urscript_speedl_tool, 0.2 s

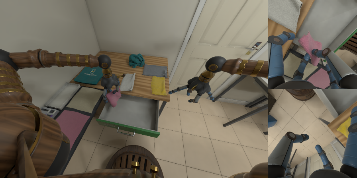R 416 546 390, 0 100 -1, 19 1 98, 40, tips 0 -30 179, 146 0 157, 0 30 178, -146 0 157. L -175 576 465, 0 100 0, 92 0 -39, 7, tips 0 9 178, 91 0 179, 5 -17 180, -95 0 179. Base. Head 11 49. Camera 1485, 0 76 65, 100 0 0

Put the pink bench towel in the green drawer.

speedl(in_tool([0.000, 0.000, 0.000, 0.00, 0.00, 0.00]), a=5) # right
rq_move(202) # right
set_thumb([0.000, 0.000, 0.000]) # right
set_index([0.000, 0.000, 0.000]) # right
set_middle([0.000, 0.000, 0.000]) # right
set_ring([0.000, 0.000, 0.000]) # right
speedl(in_tool([-0.091, -0.062, 0.058, 0.00, 0.01, -0.54]), a=5) # left
rq_move(255) # left
set_thumb([0.000, 0.000, 0.000]) # left
set_index([0.000, 0.000, 0.000]) # left
set_middle([0.000, 0.000, 0.000]) # left
set_ring([0.006, 0.000, 0.000]) # left
set_base([0.000, 0.000, 0.00])
set_head([0.00, 0.00])
